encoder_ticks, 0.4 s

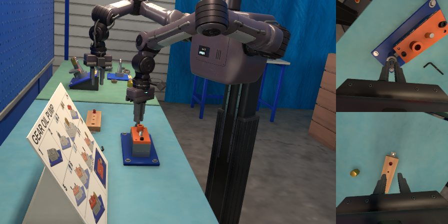R joints 136 69 -142 111 -77 11 -135, 423 -377 1003, 0 0 -100, -99 15 0, 29. L joints 104 -2 -114 93 -65 12 -70, 406 -72 935, 0 0 -100, 97 26 0, 12. Torso joints 768. Base. Camera 1094 874 1343, -63 -72 -30, -77 63 11
3600,2828,431,3308,1171,2177,511,29,3227,2021,755,3104,1309,2185,1252,12,768,0,0,2048

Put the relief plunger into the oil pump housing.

3600,2827,431,3307,1171,2177,511,29,3215,2015,745,3093,1316,2179,1248,8,768,0,0,2048
